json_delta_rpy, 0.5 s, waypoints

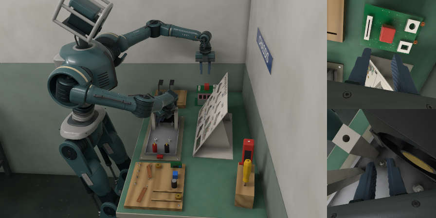R 314 172 35, -39 28 -88, 58 81 1, 18. L 518 483 198, 1 1 -100, 99 12 1, 33. Base. Camera 731 -1267 995, -23 83 -51, 97 24 -4

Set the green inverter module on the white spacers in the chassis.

{"right": {"position": {"x": 6.8, "y": -29.3, "z": 92.6}, "rotation": {"roll": -1.9, "pitch": -1.1, "yaw": -4.6}}, "left": {"position": {"x": 12.9, "y": 14.7, "z": -60.5}, "rotation": {"roll": 0.0, "pitch": -0.2, "yaw": 0.1}, "grip": 0.42}, "base": {"forward": 0.1, "left": 0.0, "turn_left": 0.0}}
